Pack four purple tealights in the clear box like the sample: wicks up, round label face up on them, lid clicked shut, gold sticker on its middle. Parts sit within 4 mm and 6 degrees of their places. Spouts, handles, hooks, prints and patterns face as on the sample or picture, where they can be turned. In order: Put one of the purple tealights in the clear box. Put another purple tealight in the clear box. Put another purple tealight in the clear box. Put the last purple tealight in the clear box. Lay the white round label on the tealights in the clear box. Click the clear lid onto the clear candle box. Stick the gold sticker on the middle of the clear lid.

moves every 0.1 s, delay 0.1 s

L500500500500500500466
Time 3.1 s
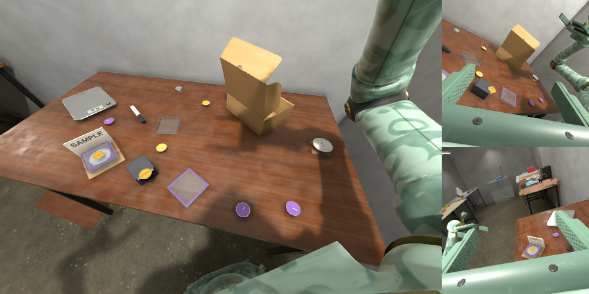C553 R485496309402507518519510598110e581548316 L398537263567507574570460441110e387585179

L499502507499499501500
R500499499 L498506517497497503500
L496511530495495506500
L493516541493494508500
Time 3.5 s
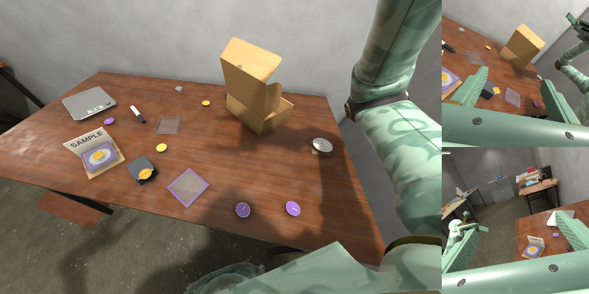C553 R485495309402507518519510598110e581548317 L397540270564513576573460445076e384582180

L492518547492493509500
L492519548492492510500
L492520548492492510500
L492521547492492509500
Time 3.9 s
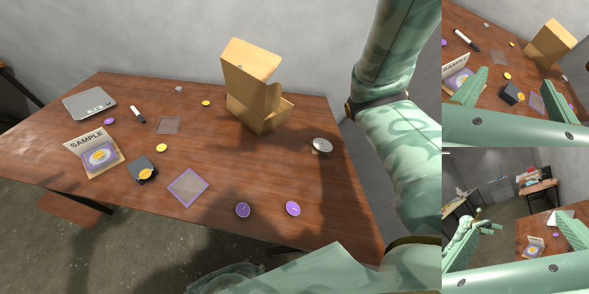C553 R485496309402507518519510598110e581548316 L394548291553530579583465457076e374569187

L492521545492492509500
L491520542493493509500e483467526
L490519541493493509500e490485535
L491519543493492509500e497503545
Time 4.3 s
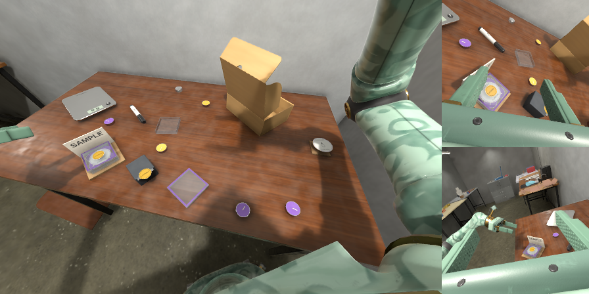C553 R485496309402507518519510598110e581548316 L390557310541545579591472469076e367558199

L492520546492492509500
L492520547492492509500
L492520548492492510500
L492520547492492510500
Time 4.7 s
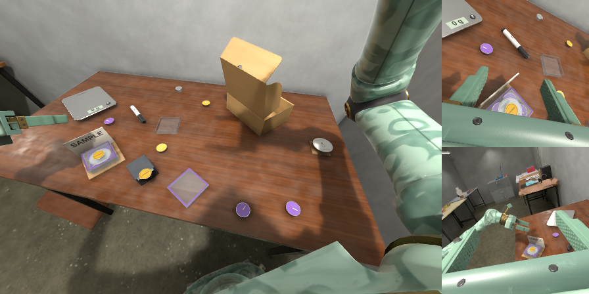C553 R485496309402507518519510598110e581548316 L386567330526559577597481482076e369561221

L492521545492493510500
L492524543493493509500
L493528540494493508500
L494534535494494508500
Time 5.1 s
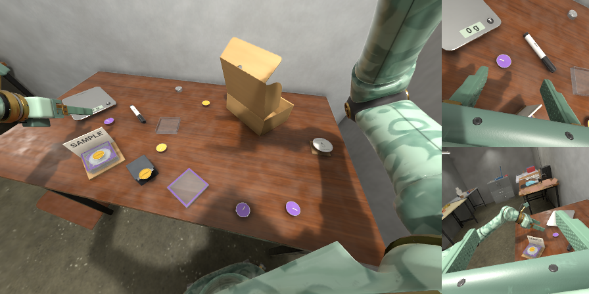C553 R485496309402507518519510598110e581548316 L383576347512568572599491492076e374561237

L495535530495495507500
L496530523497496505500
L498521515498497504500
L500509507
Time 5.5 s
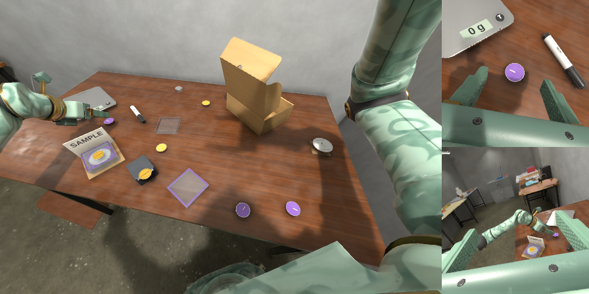C553 R485496309402507518519510598110e581548316 L381591359501574567600500499076e383562251

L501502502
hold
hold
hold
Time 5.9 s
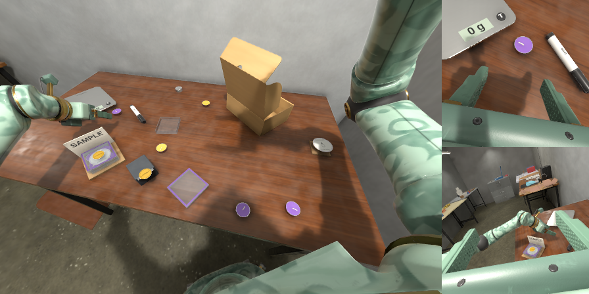C553 R485496309402507518519510598110e581548316 L381592360500574567600500499076e383562252

L501499511500497500474
L502498524501495500500
R501500500 L503498537502492500500
L503499543503490500500
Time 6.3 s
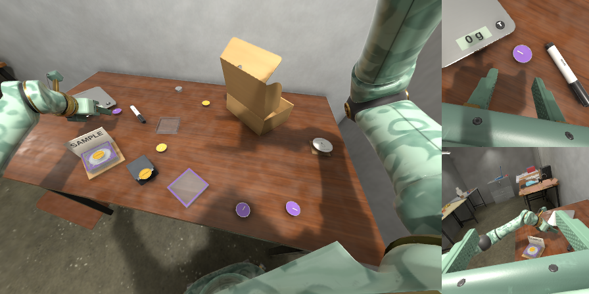C553 R485496309402507518519510598110e581548316 L382592367497574567600500504050e387561256

L503505539503491501500
L502512529503493501500
L501517515
L501518505
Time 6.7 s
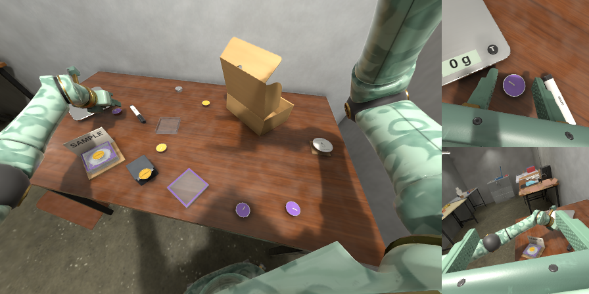C553 R485496309402507518519510598110e581548316 L383596381490572569599499516050e403556272

L500512500500499501500
hold
hold
hold
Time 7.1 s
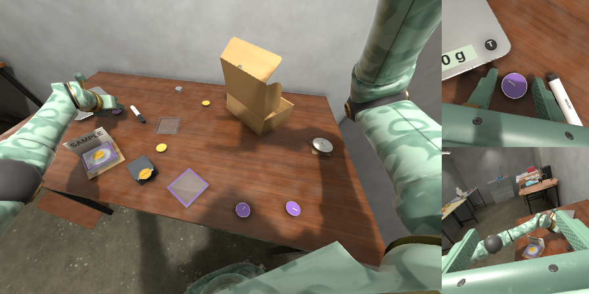C553 R485496309402507518519510598110e581548316 L383600382488571569599500517050e407556274

hold
hold
hold
L500498499
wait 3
L500501500
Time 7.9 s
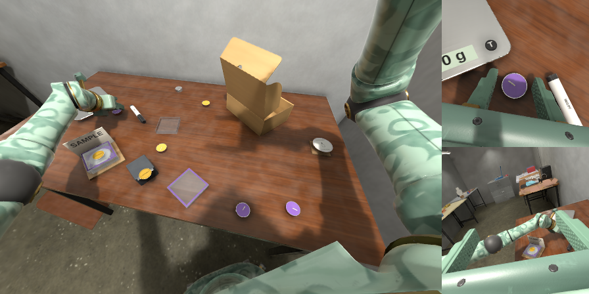C553 R485496309402507518519510598110e581548316 L383600382488571569599500517050e407556274

L501503500
L501502500
hold
hold
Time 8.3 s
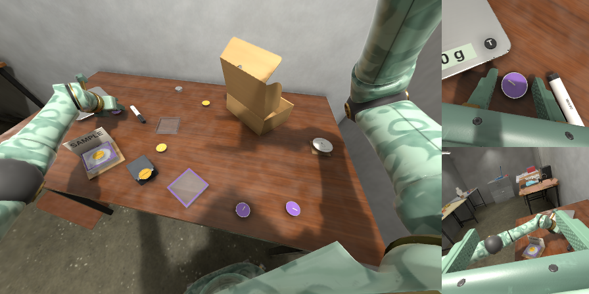C553 R485496309402507518519510598110e581548316 L383601382488572569599500517050e407556274

hold
L501499499501500500484
hold
hold
hold
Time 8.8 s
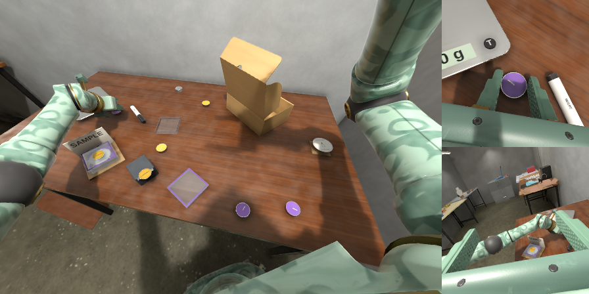C553 R485496309402507518519510598110e581548316 L384601382488571570599500517036e407557273

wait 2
L502489499500501500500
L506478497500503500500e485493494
L519470491500507499500e474494486
L531469485499511499500e472498482
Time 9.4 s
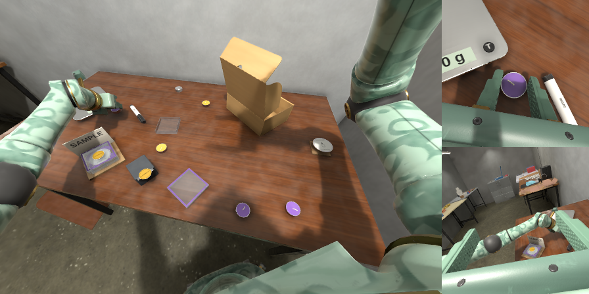C553 R485496309402507518519510598110e581548316 L385597382489571570599500515036e404556272

L540475481499515500500
L544481480499517500500
L545489479499517499500
L547495478499518499500
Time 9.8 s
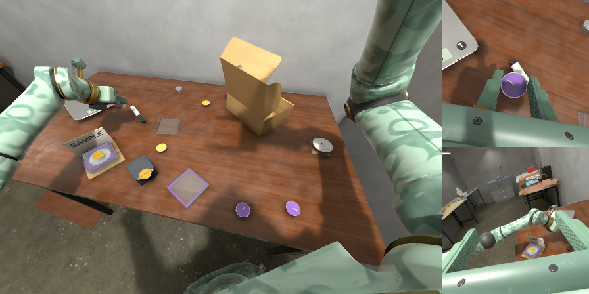C553 R485496309402507518518510598110e581548316 L402585373505571570600500492036e392556263

L547500478500518499500
L548502478500519500500
L547508478499518500500
L544514478499517499500
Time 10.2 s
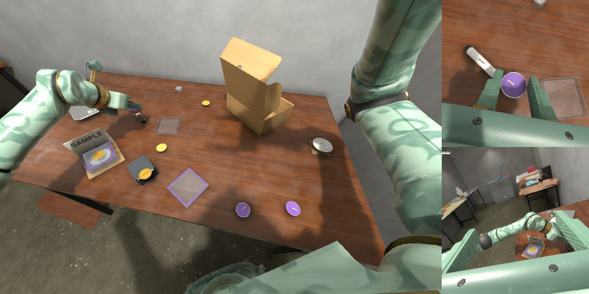C553 R485496309402507518518510598110e581548316 L422585364523572566594500467036e389560260

L537515481500515499500
L527512486500511499500
L516506493
L506501498500502500500
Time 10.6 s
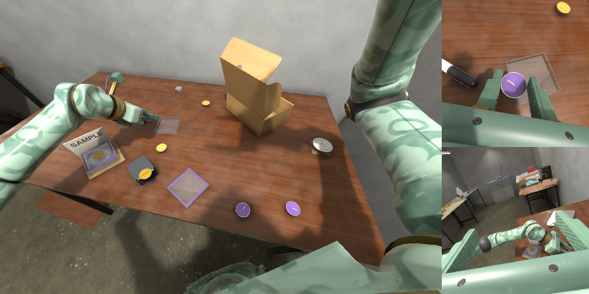C553 R485496309402507518519510598110e581548316 L436591357535572560587500450036e390564258

L501500499500501500500
hold
L501500499
L506503498
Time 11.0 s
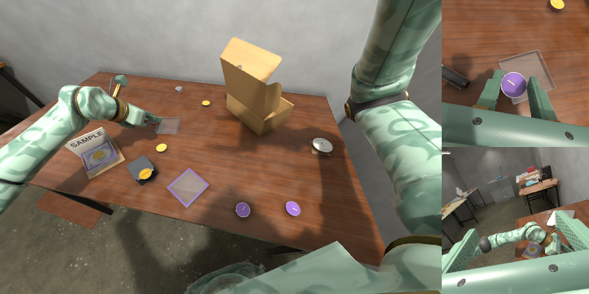C553 R485496309402507518519510598110e581548316 L436591357536572560586500449036e390564258

L512508496
L511511496
L507511497
L503509498
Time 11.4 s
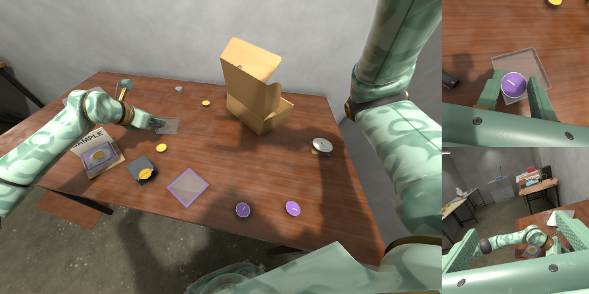C553 R485496309402507518519510598110e581548316 L440595356536572560586499449036e391566258

L500508498
hold
hold
L500499500
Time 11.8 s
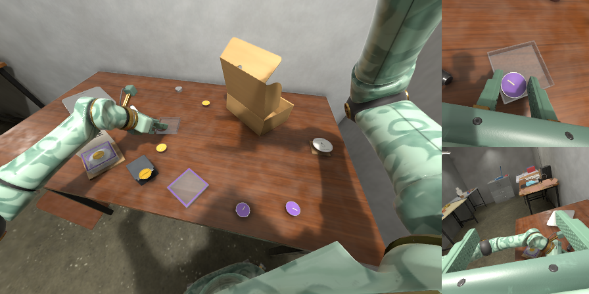C553 R485496309402507518519510598110e581548316 L440598356536572560586499449036e391567257

hold
L500499500500500500503
hold
hold
L501499499
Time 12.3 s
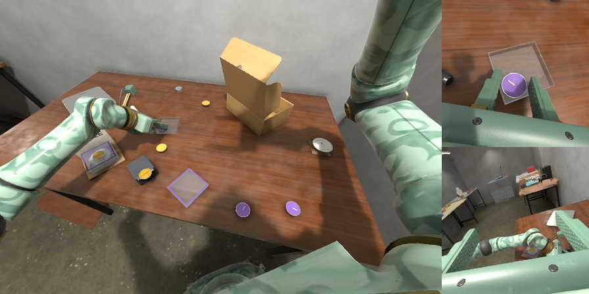C553 R485496309402507518519510598110e581548316 L440598356536572560586499449039e391567257

hold
hold
hold
L500491500501500500537
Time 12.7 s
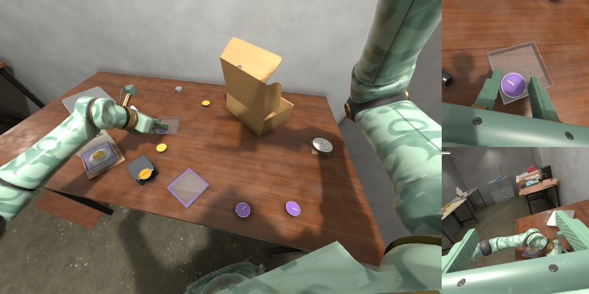C553 R485496309402507518519510598110e581548316 L440598356536572560586499449039e391567257

L501482501
L505474505499500501500
L510470509498500502500
L511474510498500502500
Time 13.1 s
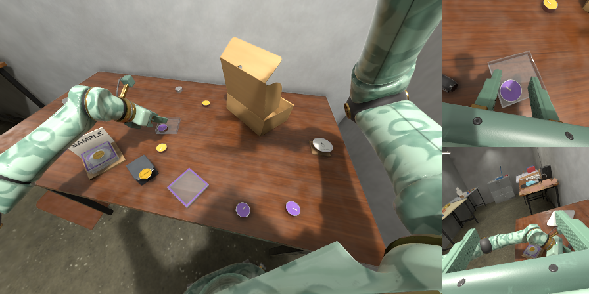C553 R485496309402507518519510598110e581548316 L442590357535572560586500449039e391564259

L508482507498500502500
L504490504
L502496501
hold
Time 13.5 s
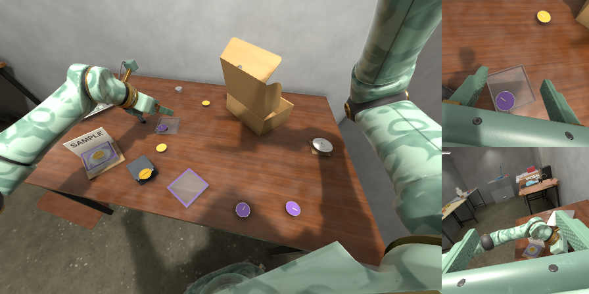C553 R485496309402507518519510598110e581548316 L445583360534574558586501449076e394558265

hold
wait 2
L505499498500501500500
L528498494500506500500
L567496483500515499500
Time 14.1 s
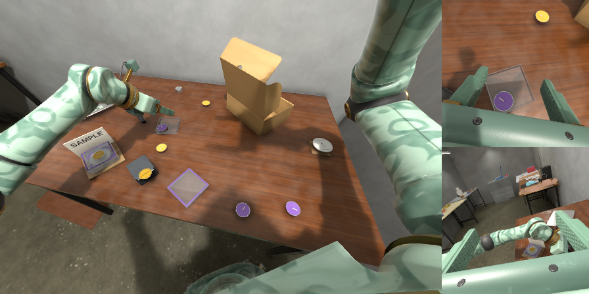C553 R485496309402507518519510598110e581548316 L450583359536574557584501446076e396558266

L608494464500526499500
L634494439500535500500e541495526
L643496412499541502500e549491528
L633499389499544503500e555490525
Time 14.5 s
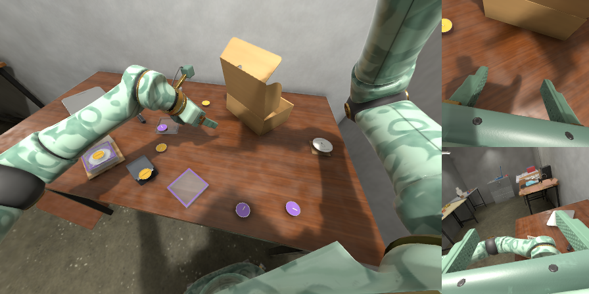C553 R485496309402507518519510598110e581548316 L495581340555574538557501418076e407557273

L608503379498543504500e554490519
L577506384498538504500e549490513
L548507404498529504500e538493508
L525506435499520503500e525495504
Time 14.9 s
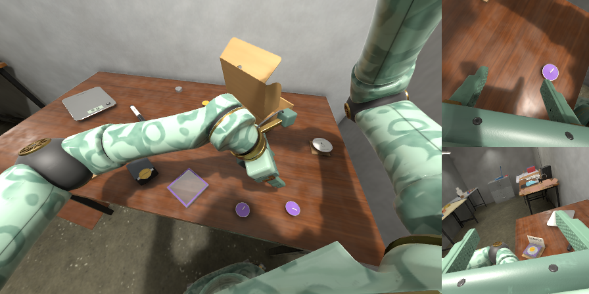C553 R485496309402507518519510598110e581548316 L538583287561579499498501400076e433552283

L509503470499510502500
L502500491
L500499499
hold
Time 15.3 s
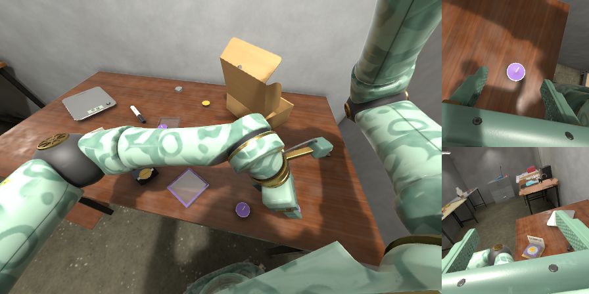C553 R485496309402507518519510598110e581548316 L540584280559580494489500401076e436551283

L500500500500500499474
L505505498
L511512496
L516521495
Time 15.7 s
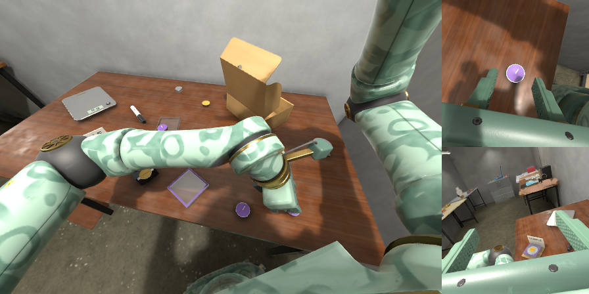C553 R485496309402507518519510598110e581548316 L542586279560580493489500401050e437552283

L518529494
L514528496
L506523498
L501514499
